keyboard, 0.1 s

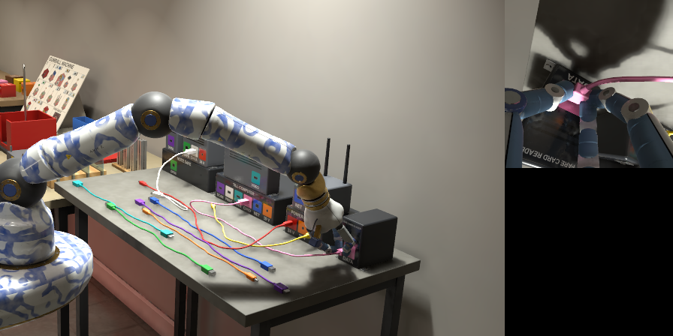R 233 609 1471, 41 85 33, -66 2 75, 7, tips 0 -25 144, 3 3 145, -5 2 147. Base. Camera 653, 2 28 96, 100 -6 0

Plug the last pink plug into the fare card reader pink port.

> w1 q1 l1 z41
